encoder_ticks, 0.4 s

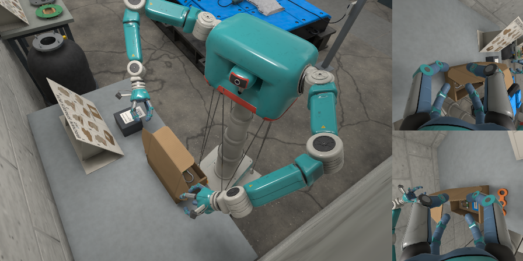R joints 90 80 -114 118 8 0 -64, 483 -231 1096, 50 64 -58, -74 -3 -67, 47, tips 0 -30 123, 30 0 123, 0 30 123, -30 0 123. L joints 87 49 -100 67 -26 41 -56, 616 162 1095, 22 -68 -70, 44 -57 69, 48, tips 0 31 123, 30 0 123, 0 -31 123, -31 0 123. Torso joints 587. Base. Camera 874 370 1953, -47 -37 -80, -66 75 5
3071,2957,745,3386,2137,2051,1318,47,0,-30,123,30,0,123,0,30,123,-30,0,123,3034,2610,906,2807,1747,2516,1405,48,0,31,123,30,0,123,0,-31,123,-31,0,123,587,0,0,2048

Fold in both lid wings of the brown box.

3316,2863,481,3395,2158,1947,1314,47,0,-30,123,30,0,123,0,30,123,-30,0,123,3035,2609,905,2809,1746,2515,1407,47,0,30,124,30,0,123,0,-31,124,-30,0,124,587,0,0,2048
